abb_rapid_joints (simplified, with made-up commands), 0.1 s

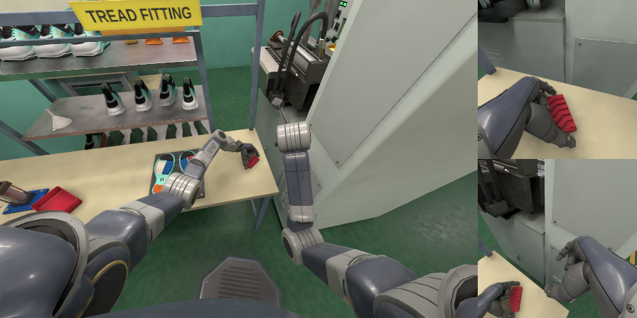R joints -21 33 -1 106 -31 -101 73, 544 -113 1075, 42 28 -86, 55 -83 -1, 32, tips 15 14 124, 15 80 126, 6 43 74, -10 40 66, -22 39 59. L joints -3 52 -12 22 59 -58 -37, 623 -1 833, -29 -43 -85, -83 56 0, 62, tips 16 6 125, 15 -99 126, 6 -44 74, -10 -40 66, -22 -39 59. Torso joints 651. Base. Camera 109 9 1505, 61 7 -79, 12 -99 0
T_ROB_R: MoveAbsJ [-21.4,32.8,-1.5,106.4,-30.7,-101.3,73.0], v10, fine, tool0;
T_ROB_R: g_MoveTo 32.4;
T_ROB_R: Set_thumb [14.7,14.1,124.3];
T_ROB_R: Set_index [15.1,79.6,125.6];
T_ROB_R: Set_middle [6.3,43.4,74.1];
T_ROB_R: Set_ring [-9.8,39.9,65.7];
T_ROB_R: Set_little [-21.6,38.9,59.3];
T_ROB_L: MoveAbsJ [-2.7,51.7,-12.4,22.1,59.5,-57.7,-37.4], v10, fine, tool0;
T_ROB_L: g_MoveTo 62.1;
T_ROB_L: Set_thumb [15.8,5.6,124.6];
T_ROB_L: Set_index [15.1,-99.1,125.5];
T_ROB_L: Set_middle [6.4,-43.9,74.5];
T_ROB_L: Set_ring [-9.9,-40.1,66.1];
T_ROB_L: Set_little [-21.6,-39.0,59.3];
Set_torso [650.7];
Set_base [0.0,0.0,0.0];

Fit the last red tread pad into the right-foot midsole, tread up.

T_ROB_R: MoveAbsJ [-21.4,32.8,-1.5,106.3,-30.7,-101.3,73.0], v10, fine, tool0;
T_ROB_R: g_MoveTo 32.7;
T_ROB_R: Set_thumb [14.8,13.9,124.3];
T_ROB_R: Set_index [15.2,79.8,125.6];
T_ROB_R: Set_middle [6.3,43.4,74.2];
T_ROB_R: Set_little [-21.4,39.0,59.0];
T_ROB_L: MoveAbsJ [-2.8,51.8,-12.3,21.6,59.6,-57.4,-37.9], v20, fine, tool0;
T_ROB_L: g_MoveTo 61.8;
T_ROB_L: Set_thumb [15.0,5.2,124.5];
T_ROB_L: Set_index [15.2,-98.6,125.4];
T_ROB_L: Set_middle [6.4,-43.9,74.6];
T_ROB_L: Set_ring [-9.9,-40.2,66.5];
T_ROB_L: Set_little [-21.4,-39.0,59.3];
